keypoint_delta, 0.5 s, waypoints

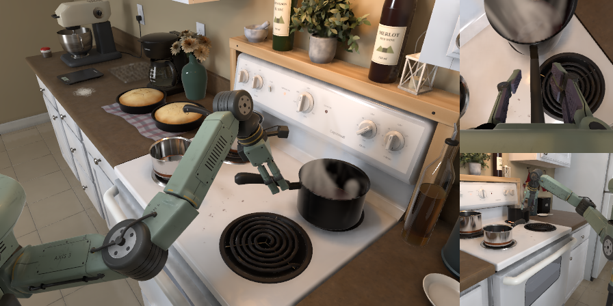R 116 539 720, 46 88 9, 3 9 -100, 56. Camera 681, -1 54 84, 100 1 0

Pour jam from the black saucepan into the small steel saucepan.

R496499509510503482510490481
